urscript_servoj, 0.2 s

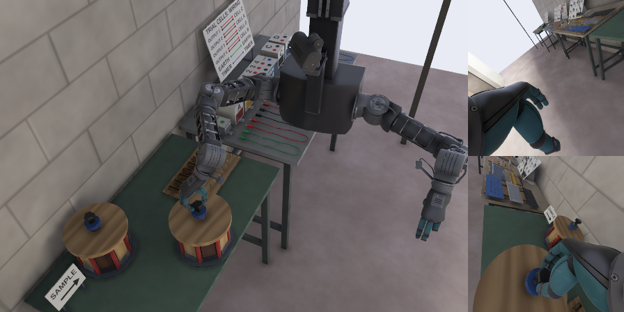R joints 114 26 -110 61 83 -89 81, 697 -254 240, -8 9 -99, 64 -76 -12, 30, tips 15 24 124, 24 69 126, 6 69 126, -10 42 57. L joints 66 70 -31 92 74 -92 9, 547 488 283, -3 2 -100, -100 4 3, 71, tips 15 -4 124, 24 -90 125, 6 -89 125, -10 -41 66. Torso joints 228. Base. Camera 1488 306 1434, -63 -32 -71, -39 92 -6
servoj([1.9886, 0.4554, -1.9125, 1.0718, 1.4468, -1.5488, 1.4201]) # right
rq_move(176) # right
set_thumb([0.015, 0.024, 0.124]) # right
set_index([0.024, 0.069, 0.126]) # right
set_middle([0.006, 0.069, 0.126]) # right
set_ring([-0.010, 0.042, 0.057]) # right
servoj([1.1554, 1.2244, -0.5389, 1.6056, 1.2877, -1.6044, 0.1630]) # left
rq_move(67) # left
set_thumb([0.015, -0.004, 0.124]) # left
set_index([0.024, -0.090, 0.125]) # left
set_middle([0.006, -0.089, 0.125]) # left
set_ring([-0.010, -0.041, 0.066]) # left
set_torso([0.228])
set_base([0.000, 0.000, 0.0000])

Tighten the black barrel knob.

servoj([1.9901, 0.4665, -1.9090, 1.0866, 1.4445, -1.5386, 1.4010]) # right
rq_move(166) # right
set_thumb([0.015, 0.021, 0.124]) # right
set_index([0.025, 0.072, 0.126]) # right
set_middle([0.006, 0.072, 0.126]) # right
set_ring([-0.010, 0.041, 0.058]) # right
rq_move(68) # left
set_middle([0.006, -0.090, 0.125]) # left
set_ring([-0.010, -0.040, 0.065]) # left
